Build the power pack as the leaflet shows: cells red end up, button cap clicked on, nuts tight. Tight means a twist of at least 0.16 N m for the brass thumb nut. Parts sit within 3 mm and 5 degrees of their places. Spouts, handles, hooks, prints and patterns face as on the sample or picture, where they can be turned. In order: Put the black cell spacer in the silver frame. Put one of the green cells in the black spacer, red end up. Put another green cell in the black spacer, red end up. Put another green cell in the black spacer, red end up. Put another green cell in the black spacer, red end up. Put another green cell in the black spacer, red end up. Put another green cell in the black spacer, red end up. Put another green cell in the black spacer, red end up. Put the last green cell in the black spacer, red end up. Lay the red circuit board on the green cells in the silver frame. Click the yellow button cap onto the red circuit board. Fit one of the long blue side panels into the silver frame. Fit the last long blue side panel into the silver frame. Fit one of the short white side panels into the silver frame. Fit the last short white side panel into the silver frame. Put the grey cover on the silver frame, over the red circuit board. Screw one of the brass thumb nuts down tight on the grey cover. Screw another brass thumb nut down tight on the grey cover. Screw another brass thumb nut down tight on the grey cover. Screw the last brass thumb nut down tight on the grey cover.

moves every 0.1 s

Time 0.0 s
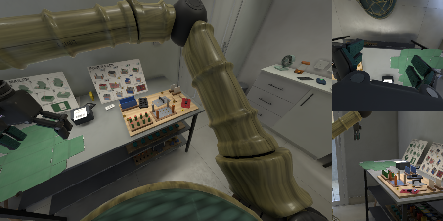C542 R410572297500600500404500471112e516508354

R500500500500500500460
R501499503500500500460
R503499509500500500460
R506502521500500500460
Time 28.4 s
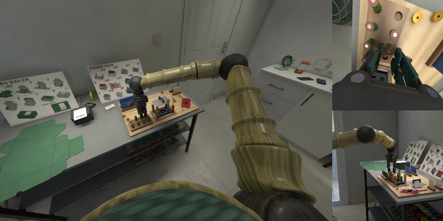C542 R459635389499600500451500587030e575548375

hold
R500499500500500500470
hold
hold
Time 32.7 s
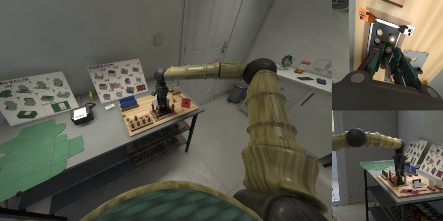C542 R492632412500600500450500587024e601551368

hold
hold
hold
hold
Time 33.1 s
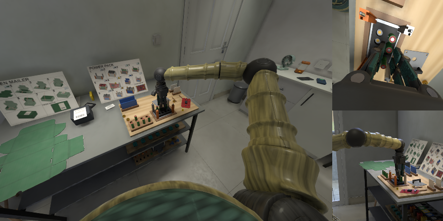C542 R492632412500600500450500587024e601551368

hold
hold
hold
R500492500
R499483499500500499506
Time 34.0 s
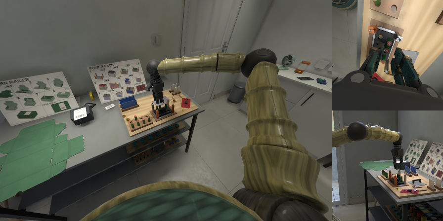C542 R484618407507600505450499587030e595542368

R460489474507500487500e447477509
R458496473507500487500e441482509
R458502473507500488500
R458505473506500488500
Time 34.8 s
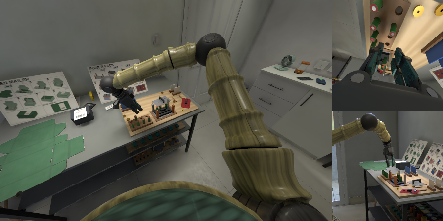C542 R452622385541588523450500587030e543529371

R486512490502500496500
R494508496501500498500
hold
hold
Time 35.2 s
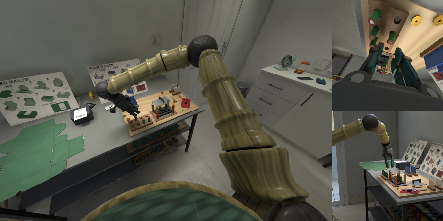C542 R449625383544587524451500587030e535531370

R500500500
hold
hold
hold
R500506500
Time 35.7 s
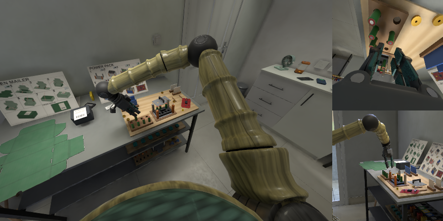C542 R449625383544587524450500587030e536531370

R500513500e500510504
R500516500
R500514500
R500508500
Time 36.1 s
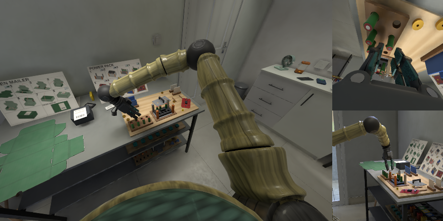C542 R449631383544587524451501587030e535535371

hold
hold
R500500500500500500470
hold
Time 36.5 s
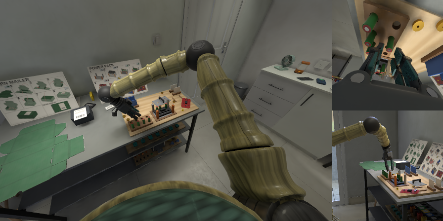C542 R449632384544587524451500587025e535535372

hold
hold
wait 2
R500496499
R500492499
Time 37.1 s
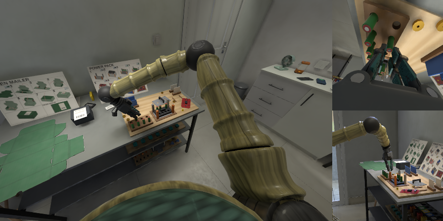C542 R449632383544587524450500587016e535535372

R500485500
R501481501
R506478504
R514477508
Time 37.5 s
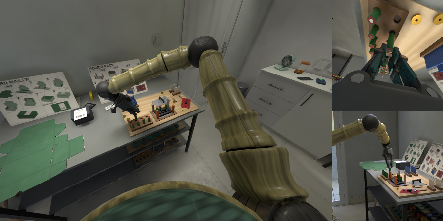C542 R450624384543587525450500587016e537531371

R525475515
R533474521
R538475524
R539478525e541494497
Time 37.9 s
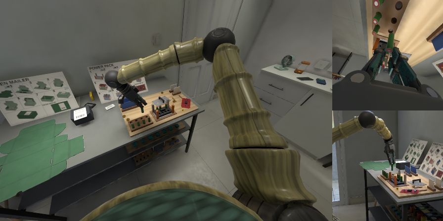C542 R463614393543587524450500587016e551525369

R540482525e541496496
R541485525
R541490526
R541496526
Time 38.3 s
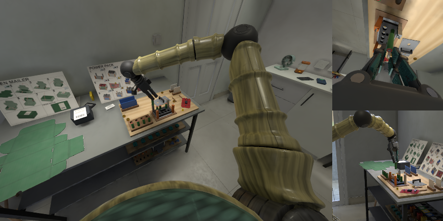C542 R480607404543587524450500587016e569523367

R539508525
R534520522
R523531515e517519505
R512536508
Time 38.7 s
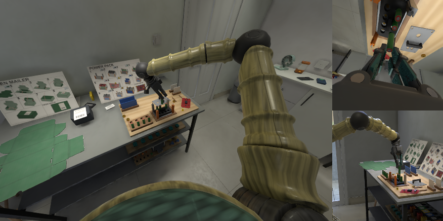C542 R495615413543587524451501587016e579528367

R504532503
R500523501
R499511499
R499503499
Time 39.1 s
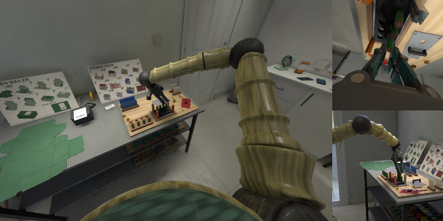C542 R496625414544587524450501587016e579533370

hold
hold
R500502500500500501500
R500504500
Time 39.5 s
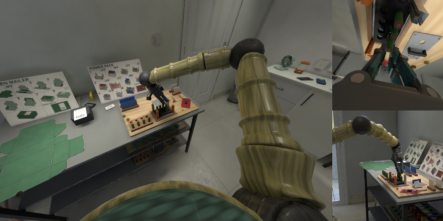C542 R496626414543587524450500587016e579533370

R500505500
R500504500
R500506500
R500507499
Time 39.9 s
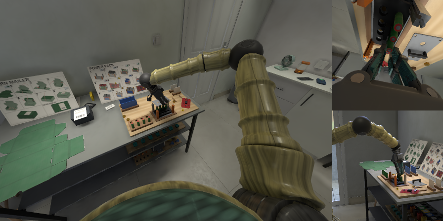C542 R496629414543587524450500587016e579534370

R500507499
R500506500
hold
R499501500
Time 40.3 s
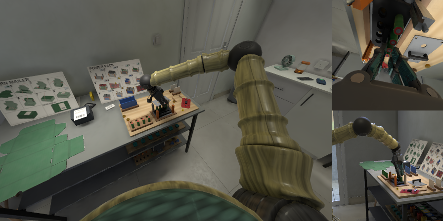C542 R496631414543587524450500587016e579536370

hold
hold
R500499500501500501510
R500499500501500501508
R500500499500500500500
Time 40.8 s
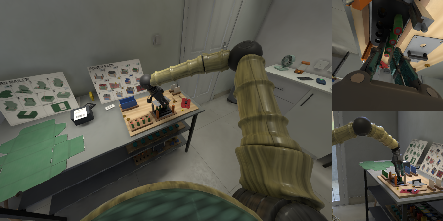C542 R496631414542587525450499587026e579535370

hold
hold
R500499500
hold
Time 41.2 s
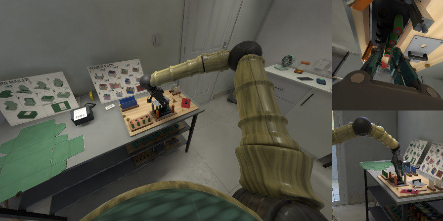C542 R496631414542587525450499587024e579535370

hold
hold
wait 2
R500490500
R498481499500500500506
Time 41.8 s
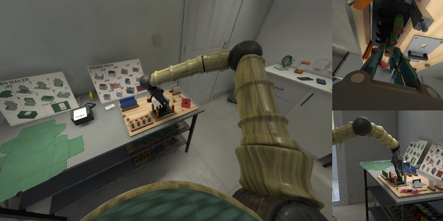C543 R496629414542587525450499587024e579535370

R492474492499500502500
R484474484498500504500
R473479476496500506500e496495499
R464488468495500508500e492501502
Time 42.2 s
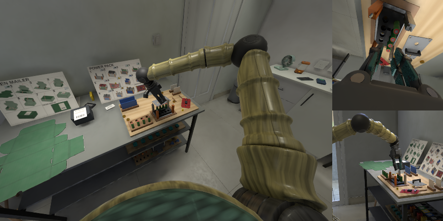C542 R489619408537590522450499587030e579530369

R459495464494500509500
R459499463494500510500
R459502462494500510500
R459505462494500510500
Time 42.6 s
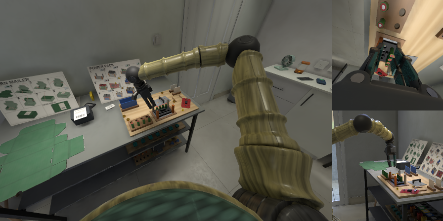C542 R472618392525596515450500587030e573531370

R458507463494500511500
R458509463494500511500e484514507
R459511464494500510500e483517508
R461513465494500510500
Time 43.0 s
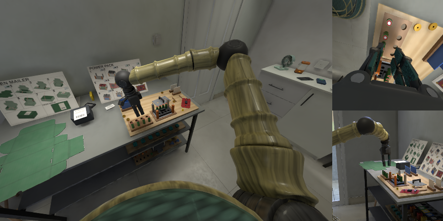C542 R455621376510599506451500587030e565536373

R466515470494499509500
R473515475496499507500
R483512485497500505500
R491509492
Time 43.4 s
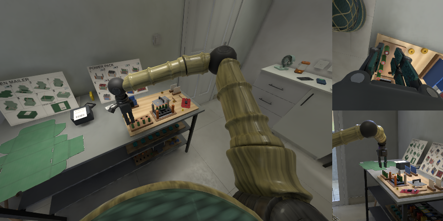C542 R443627365501600500450500587030e559541375

hold
R499502499
hold
R500500500
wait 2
R500500500
R501500500
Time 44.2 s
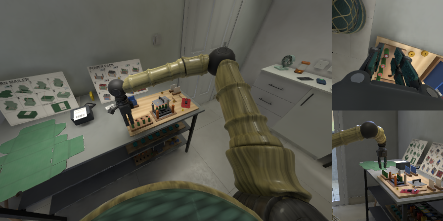C542 R443628365500600500450500587030e559542375

hold
R500500500
hold
hold
R500507500
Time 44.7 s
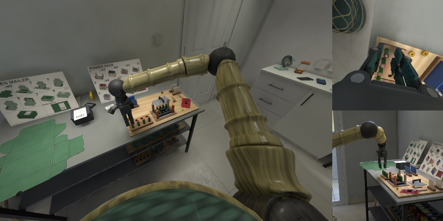C542 R443628365500600500450500587030e559542375

R500514500
R500517500
R499514500
R500509499
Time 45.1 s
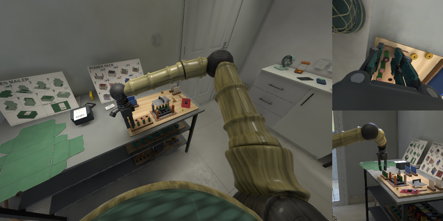C542 R443634365500600499450500587030e558545376

R500503500
R500500500
R500499500500500500470
hold
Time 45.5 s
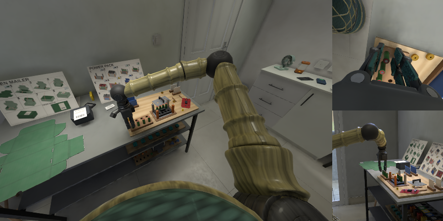C542 R443635365500600499450500587027e558545376

hold
hold
hold
hold
R500488500
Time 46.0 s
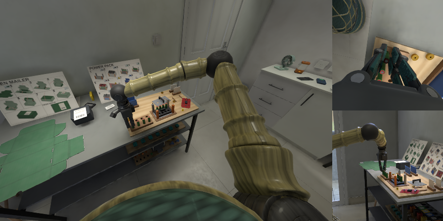C542 R443635365500600499450501587016e558545376

R501474500
R506460503
R513453508e520481493
R523456516
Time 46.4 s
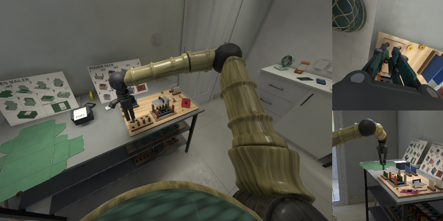C542 R447617368500600500450500587016e563538374

R533465523
R540475528
R543482530
R545490532
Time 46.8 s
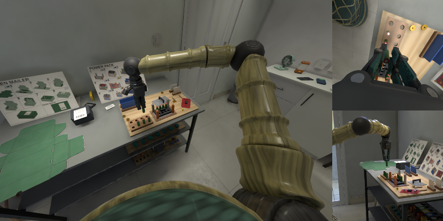C542 R464607380499600499450500587016e581535370

R546496532e541508491
R546501532e540512491
R546505532
R545512532
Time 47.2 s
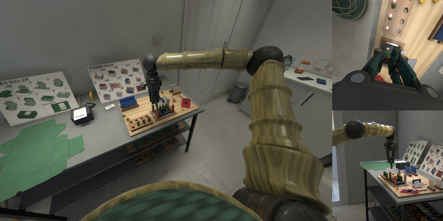C542 R484608394499600499450500587016e598539366

R543517530
R539526527
R534532524
R523534517
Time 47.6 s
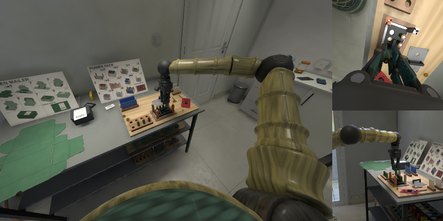C542 R499620406499600499450500587016e610546363

R512531509e509517500
R504521502
R500510500
R499503499
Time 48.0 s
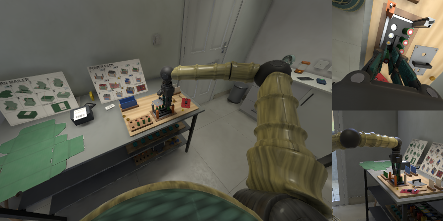C542 R501628407500600500450500587016e612551363

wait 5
R499499500
hold
hold
hold
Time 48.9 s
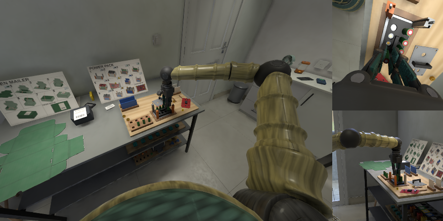C542 R501628407500600500450500587016e611551363

R499502499
R500505500500501501500
R500505500
R500504500
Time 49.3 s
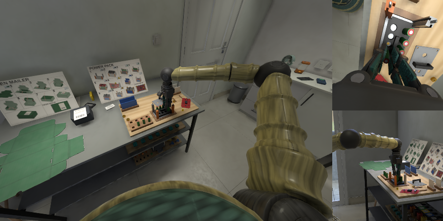C542 R501630407499600500451500587016e612552363

R500505499
R499508499
R499508500
R500506500
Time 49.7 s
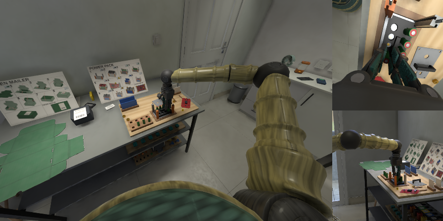C542 R501633407499600499451500587016e611553363

hold
hold
hold
R499500500500500500510
R499500500500500500508
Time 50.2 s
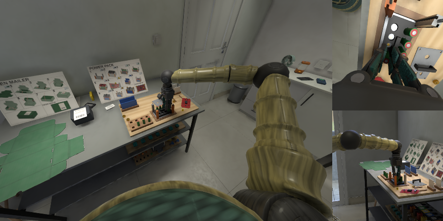C542 R501634407499600500451500587016e612553364

hold
hold
hold
hold
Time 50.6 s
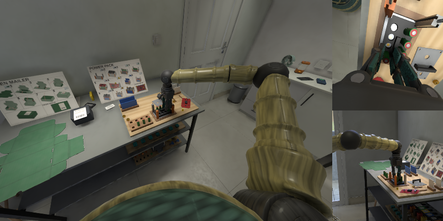C542 R501634407499600500451500587024e611553364

hold
R500494499
R500486499
R500477499
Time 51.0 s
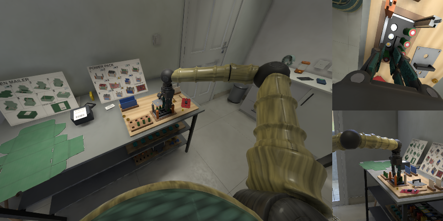C542 R501631407499600500451500587024e612552363

R498473498500500500506
R491474493
R481480485
R469486475500499499500e481490507
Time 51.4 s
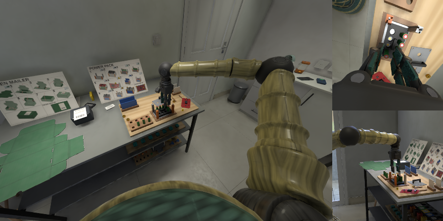C542 R498621404498600500451500587030e610547363

R461492467e475492510
R457501463e470494512
R458508464e468495512
R465515470e471500511
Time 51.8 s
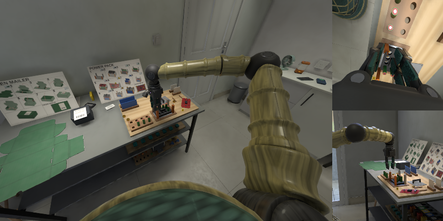C542 R481620389500600500450500587030e598544368

R474520477e477507510
R485518487
R494512496
R499506499
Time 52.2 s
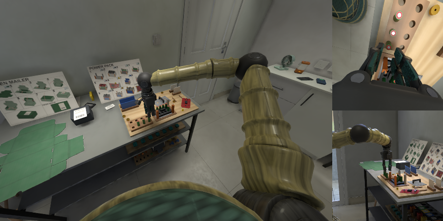C542 R473627382500600500450500587030e591546370

hold
hold
hold
R500507500
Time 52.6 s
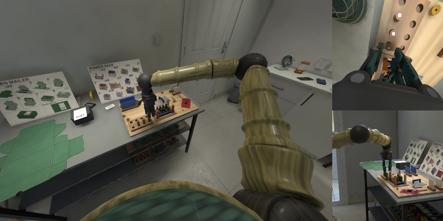C542 R473628382499600499450500587030e591546371

R500514500
R500517500
R500515500
R500509499
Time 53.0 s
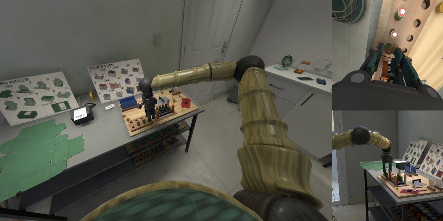C542 R474635382499600499450500587030e590549371

hold
hold
R500499500500500500470
hold
hold
